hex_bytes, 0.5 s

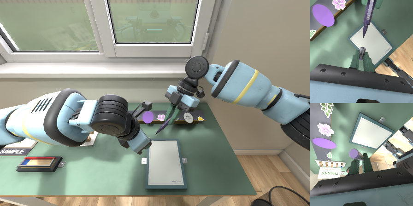R 56 336 300, -40 87 -28, 60 1 -80, 14. L -33 379 228, 31 92 22, 57 1 -82, 13. Base. Camera 500, 0 64 77, 100 0 0

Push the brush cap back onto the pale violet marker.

7228338F181177884CFFF800800800800800800FFD800800800
